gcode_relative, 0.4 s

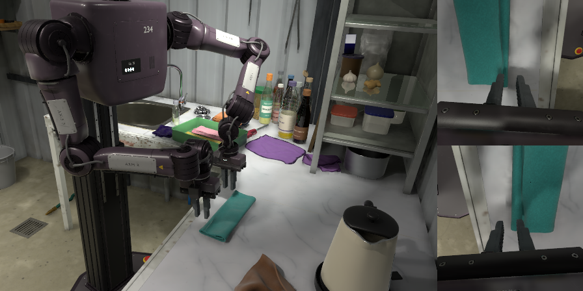R 364 15 54, 9 3 -100, 97 24 10, 21. L 338 204 54, 9 0 -100, -99 -7 -9, 20. Camera 873 -668 676, -51 75 -42, 82 58 5

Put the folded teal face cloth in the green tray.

T1 G91 G1 X9.2 Y-4.0 Z-0.2 A2.2 B-1.9 C15.8 S43.9
T2 G91 G1 X6.4 Y5.8 Z1.9 A-0.7 B-1.1 C-16.3 S44.0
